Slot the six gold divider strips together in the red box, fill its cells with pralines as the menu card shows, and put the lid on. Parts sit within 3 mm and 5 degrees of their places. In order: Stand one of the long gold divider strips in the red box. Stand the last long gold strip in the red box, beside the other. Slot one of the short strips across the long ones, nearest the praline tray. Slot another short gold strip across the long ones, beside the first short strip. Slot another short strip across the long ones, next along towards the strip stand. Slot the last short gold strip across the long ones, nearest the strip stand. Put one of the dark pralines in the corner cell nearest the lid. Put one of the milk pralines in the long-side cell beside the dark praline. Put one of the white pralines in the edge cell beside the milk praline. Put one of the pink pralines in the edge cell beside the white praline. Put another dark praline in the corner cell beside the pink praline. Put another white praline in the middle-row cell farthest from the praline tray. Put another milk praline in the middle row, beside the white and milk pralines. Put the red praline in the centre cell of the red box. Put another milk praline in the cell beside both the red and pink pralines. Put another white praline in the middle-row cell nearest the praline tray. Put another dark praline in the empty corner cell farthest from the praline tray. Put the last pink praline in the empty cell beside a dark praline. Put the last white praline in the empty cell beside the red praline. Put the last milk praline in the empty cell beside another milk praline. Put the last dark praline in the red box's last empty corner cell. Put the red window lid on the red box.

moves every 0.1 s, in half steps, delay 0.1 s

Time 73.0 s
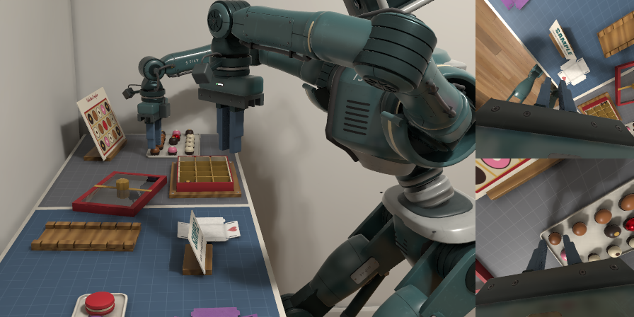C517 R443612628500600500525500597032e512544654 L496570481500600500428500570016e549521428

R500510500
hold
R500500500
R500500500500502500497
hold
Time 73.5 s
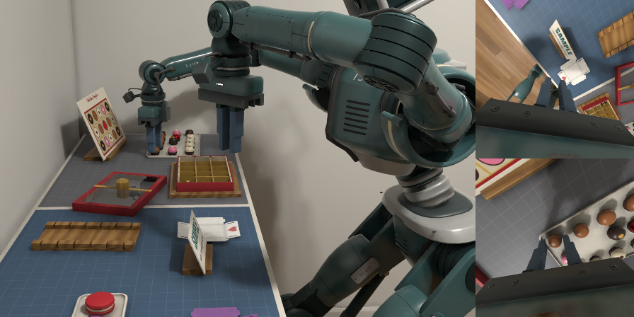C517 R443613628500600500525500597032e511545654 L496570481500600500428500570016e549521428

hold
hold
hold
hold
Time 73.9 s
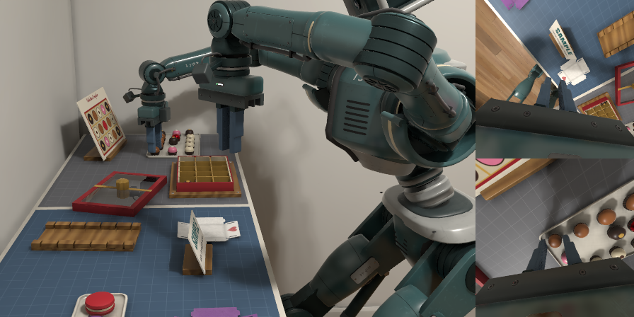C517 R443613628500600500526500597030e511545654 L496570481500600500428500570016e549521428

R500500500500500500497
hold
R500500500500500500497
hold
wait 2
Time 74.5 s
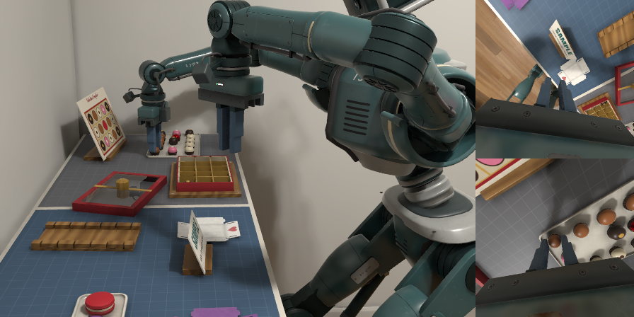C517 R443613628500600500526500597025e511545654 L496570481500600500428500570016e549521428

R505478489500498500500
R512458472500494500500
R523454446500492502500
R534464425500488500500
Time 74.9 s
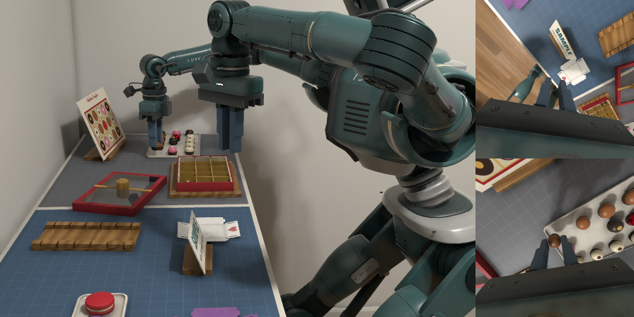C517 R445608623500600500523500597025e512544655 L496570481500600500428500570016e549521428

R539474414500486500500e495478491
R540482408500484500500
R542492408500484500500
R544498405500484498500
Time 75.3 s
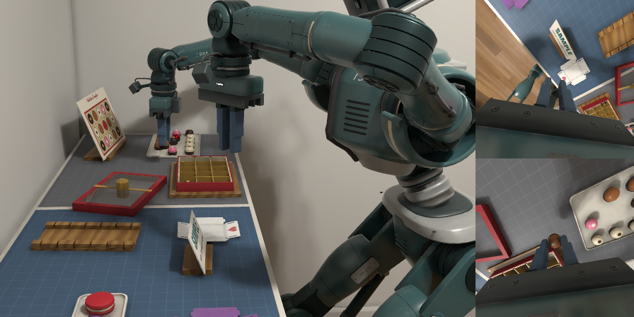C517 R454602604499600500513500599025e511540653 L496570481500600500428500570016e549521428

R544500405500484498500
R542500406498484500500
R542502406498484500500e470480460
R542506410498484500500
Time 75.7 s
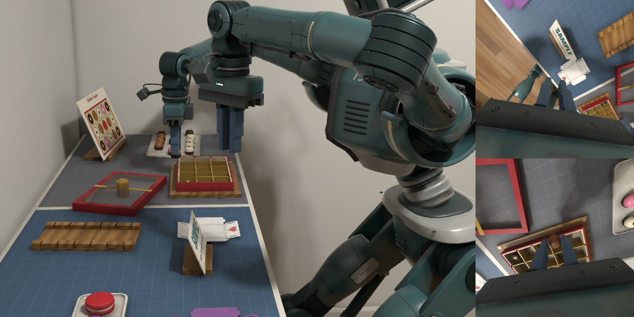C517 R464603584500600500500500600025e506538647 L496570481500600500428500570016e549521428

R538512418500488500500
R529520434500490500500
R517530461
R506536487
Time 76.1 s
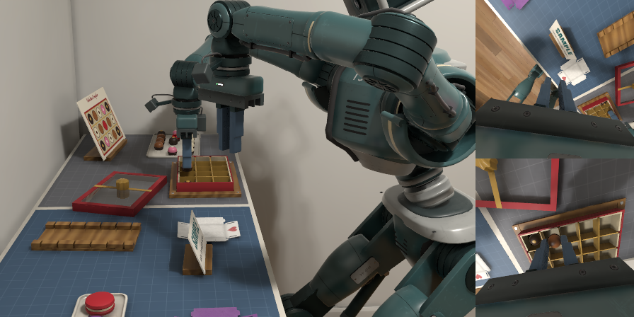C517 R472606568500600501491499600025e499535637 L496570481500600500428500570016e549521428

R502524500
hold
hold
R498500500500500500507
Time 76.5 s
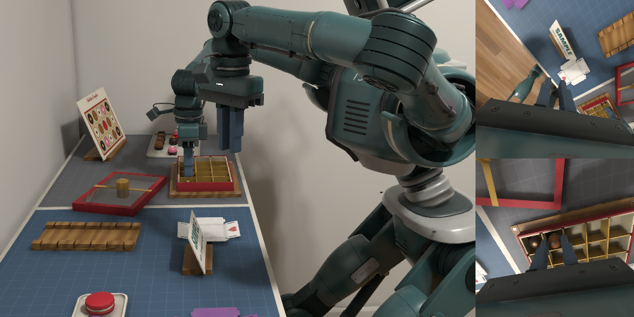C517 R472610567500600500491500600025e498537635 L496570481500600500428500570016e549521428

hold
hold
hold
R501498504
R499486520
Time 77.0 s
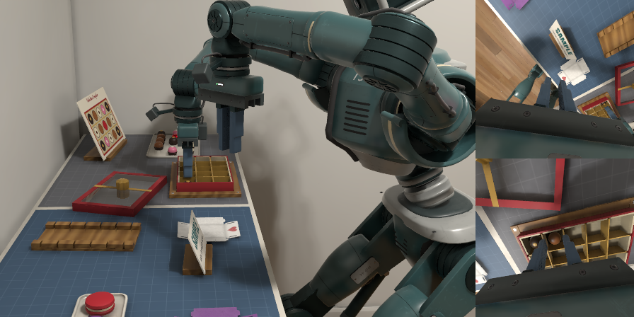C517 R472610567500600500491500600032e498537635 L496570481500600500428500570016e549521428

R497476541500502500500
R495480569500506500500
R494488592500508500500e551506566
R494496604500508498500e560512571
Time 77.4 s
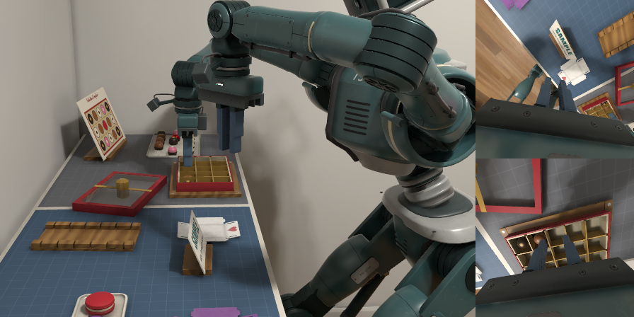C517 R471606579500600500494500600032e503537643 L496570481500600500428500570016e549521428

R494498604500508498500e559520563
R494500606500510500500e562522558
R494500604502510500500e559526551
R494500604502508500500e556530543
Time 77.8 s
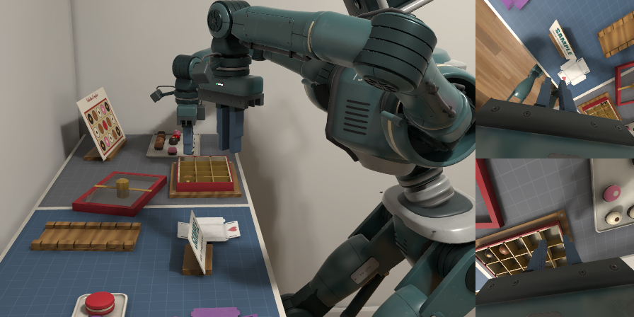C517 R469606602500600499501501600032e516541657 L496570481500600500428500570016e549521428

R493502600502508500500e551530536
R494506592502508500500e546522528
R496508579500506500500
R496510561500504500500
